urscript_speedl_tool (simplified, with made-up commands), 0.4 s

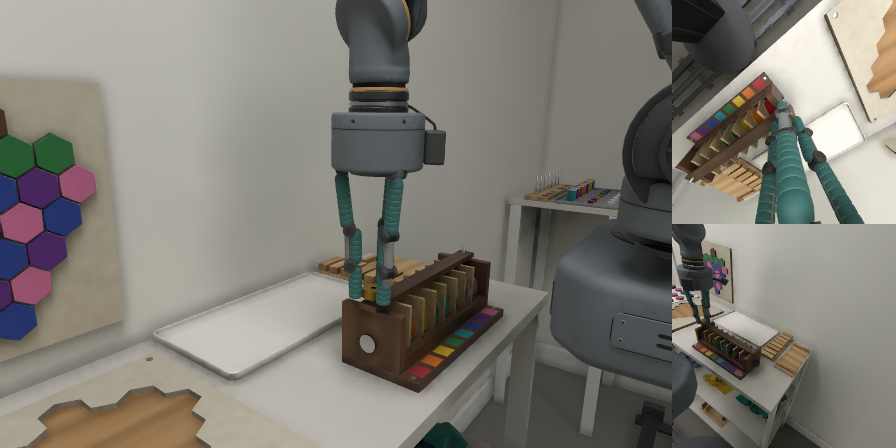R 44 198 521, 0 100 0, -54 0 -84, 26. Base. Camera 308, 0 23 97, 100 0 0

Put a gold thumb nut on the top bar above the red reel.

speedl(in_tool([0.000, 0.000, 0.000, 0.00, 0.00, 0.01]), a=5)
rq_move(174)
set_base([0.000, 0.000, 0.000])
